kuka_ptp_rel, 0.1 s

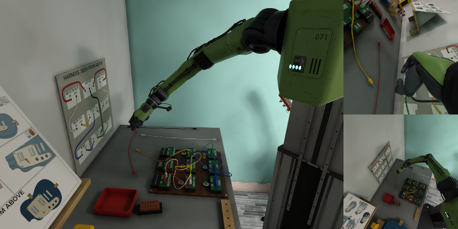R joints -38 69 57 35 26, 311 -661 929, 38 -39 -84, 82 56 11, 10, tips 17 29 106, 18 65 108, 7 44 74, -10 40 66. Torso joints 844. Base. Camera 689 270 1412, -50 -78 -38, -84 55 -2

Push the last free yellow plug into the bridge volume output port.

PTP_REL {A1 -0.03, A2 -0.02, A3 0.07, A4 -0.05, A5 -0.01}
GRIP(10.3)
SET_torso({t1 -9.9})
